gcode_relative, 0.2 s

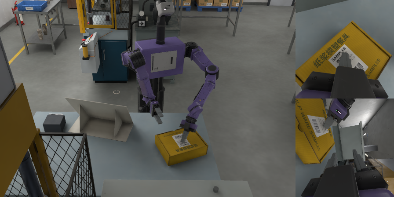R 505 -171 1009, 99 1 -13, 13 1 99, 50. L 646 -72 918, 36 -50 -79, -81 -59 1, 0. Base. Camera 1689 -695 2047, -77 29 -56, 34 94 1

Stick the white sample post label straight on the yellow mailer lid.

T2 G91 G1 X-3.2 Y0.1 Z8.0 A0.0 B0.0 C0.0 S0.4
